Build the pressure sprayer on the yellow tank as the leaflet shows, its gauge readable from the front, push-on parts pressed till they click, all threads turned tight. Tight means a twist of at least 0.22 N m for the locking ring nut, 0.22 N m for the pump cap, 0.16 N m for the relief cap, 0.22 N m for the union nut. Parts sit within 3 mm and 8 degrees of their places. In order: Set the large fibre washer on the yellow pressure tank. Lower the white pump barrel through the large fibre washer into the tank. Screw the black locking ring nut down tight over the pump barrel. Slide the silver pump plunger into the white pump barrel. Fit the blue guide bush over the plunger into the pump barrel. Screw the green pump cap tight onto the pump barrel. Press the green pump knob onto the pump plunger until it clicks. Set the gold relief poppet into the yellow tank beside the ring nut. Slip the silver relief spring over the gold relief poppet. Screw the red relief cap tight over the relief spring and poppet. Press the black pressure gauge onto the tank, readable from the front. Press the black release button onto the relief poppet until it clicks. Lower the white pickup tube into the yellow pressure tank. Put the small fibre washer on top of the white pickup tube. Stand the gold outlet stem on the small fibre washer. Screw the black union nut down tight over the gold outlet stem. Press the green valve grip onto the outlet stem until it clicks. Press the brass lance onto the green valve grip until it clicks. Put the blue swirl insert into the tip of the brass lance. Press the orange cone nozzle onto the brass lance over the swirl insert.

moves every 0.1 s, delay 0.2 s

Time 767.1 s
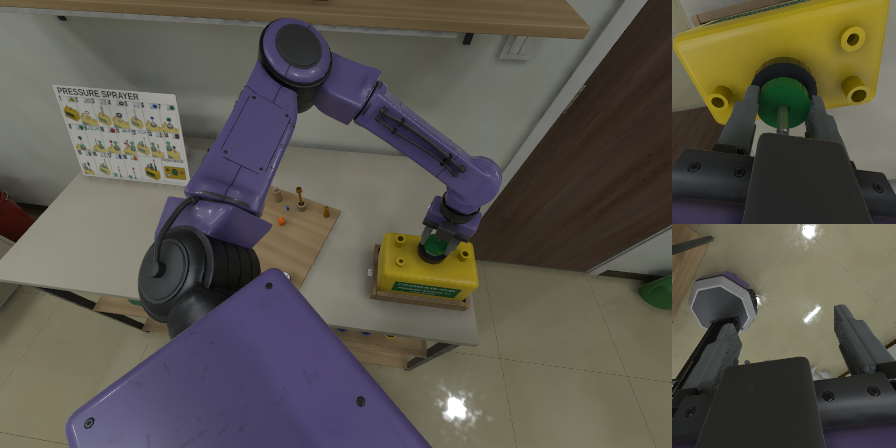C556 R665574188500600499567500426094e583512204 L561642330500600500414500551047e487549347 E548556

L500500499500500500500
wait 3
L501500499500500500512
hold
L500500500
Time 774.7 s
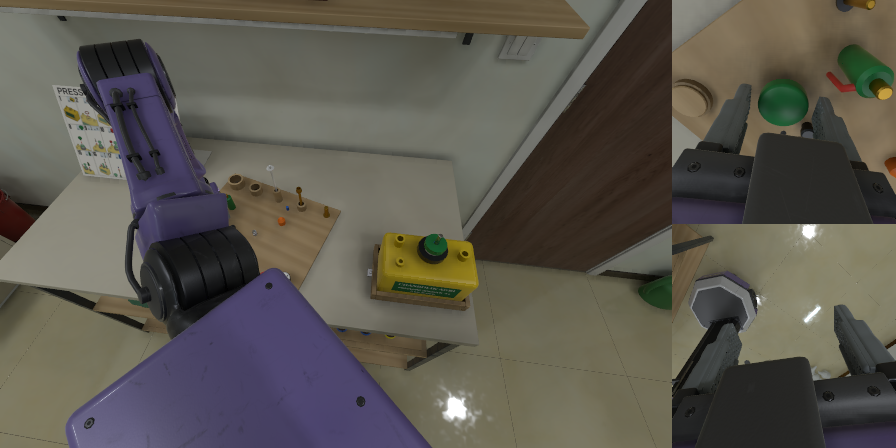C556 R665574188500600499567500426094e583512205 L407680376500600499590501544062e432552343 E548556

L500499500500500500479
hold
hold
L500500500
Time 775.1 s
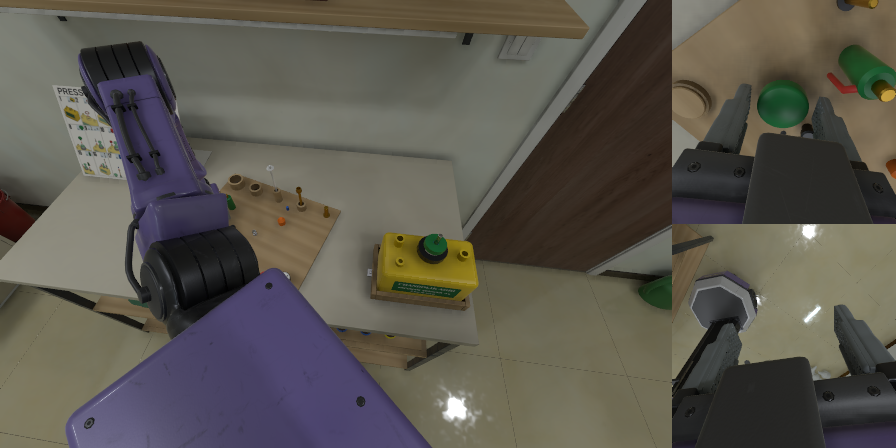C556 R665574188500600500567500426094e583512205 L407681376500600500590501544051e432552344 E548556

L501498500
L503489499500501500500
L507477498500503500500
L519466494500507500500
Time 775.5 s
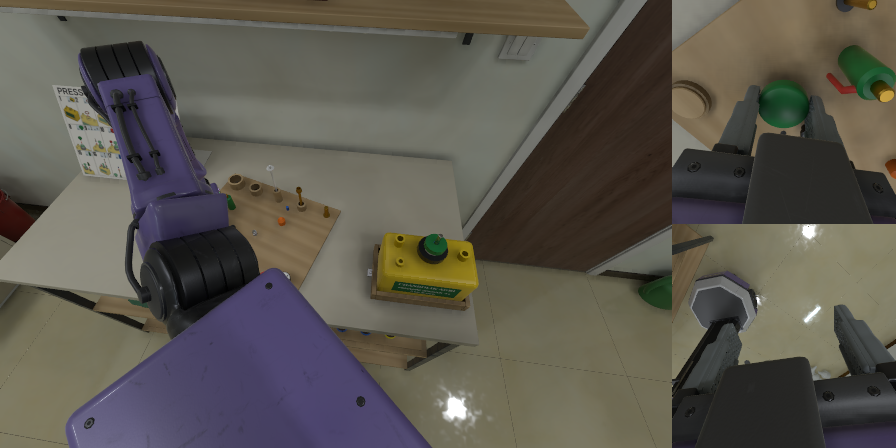C556 R665574188500600499567500426094e583512205 L407680376500600500590501544046e432552344 E548556

L533461490500509500500
L547462486500511500500
L553465484499512500500
L557470483499514500500
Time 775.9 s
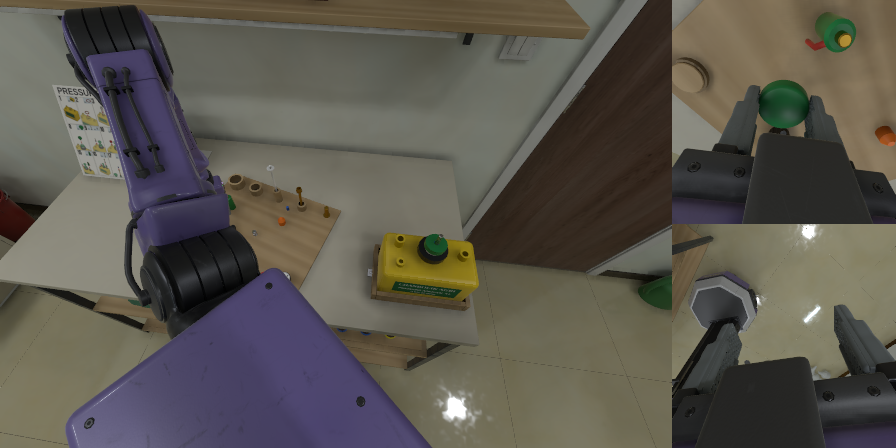C556 R665574188500600499567500426094e583512205 L415669374499600500593501537046e437542341 E548556

L558472484499514499500
L560473484499515499500
L560473484499516499500
L560474483500518500500
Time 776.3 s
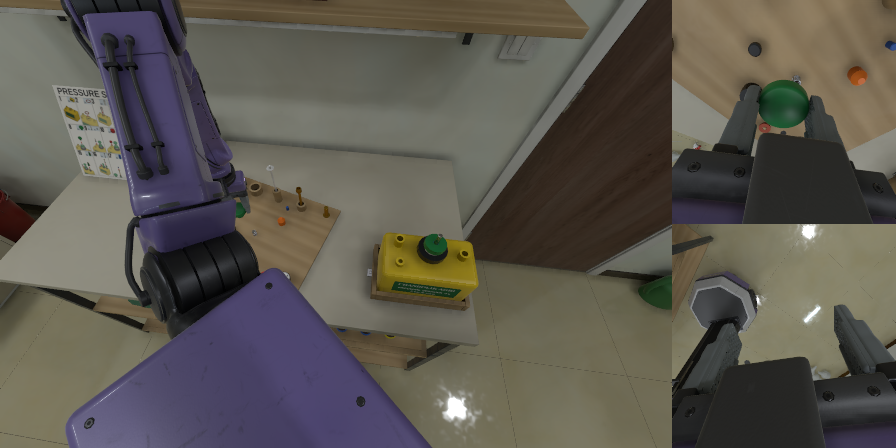C556 R665574188500600499567500426094e583512205 L435658368499600500598501521046e449528337 E548556

L560474483500518500500
L560473483500519499500
L560472484499520499500
L559472484499521499500
